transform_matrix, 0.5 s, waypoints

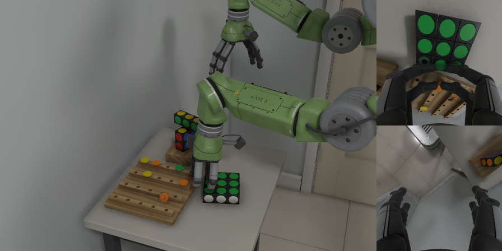R 460 -260 966, 0 0 -100, 65 76 0, 126, tips 18 -74 147, 18 74 147, -18 74 147, -18 -74 147. L 447 105 811, 12 5 -99, -38 92 0, 16, tips 19 18 131, 18 -15 132, -18 -10 129, -18 10 129. Base. Camera 156 949 1518, 31 -80 -52, -94 -35 -2
right matrix: -0.756 0.654 0.002 0.460 0.654 0.756 0.000 -0.260 -0.001 0.001 -1.000 0.966; gripper: 0.126; thumb: 0.018 -0.074 0.147; index: 0.018 0.074 0.147; middle: -0.018 0.074 0.147; ring: -0.018 -0.074 0.147
left matrix: -0.916 -0.382 0.124 0.447 -0.378 0.924 0.055 0.105 -0.136 0.003 -0.991 0.811; gripper: 0.016; thumb: 0.019 0.018 0.131; index: 0.018 -0.015 0.132; middle: -0.018 -0.010 0.129; ring: -0.018 0.010 0.129
base: 0.000 0.000 0.000

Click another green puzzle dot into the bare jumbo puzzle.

left matrix: -0.916 -0.382 0.125 0.448 -0.378 0.924 0.054 0.105 -0.137 0.003 -0.991 0.811; gripper: 0.001; thumb: 0.018 0.016 0.130; index: 0.019 -0.011 0.129; ring: -0.018 0.011 0.129
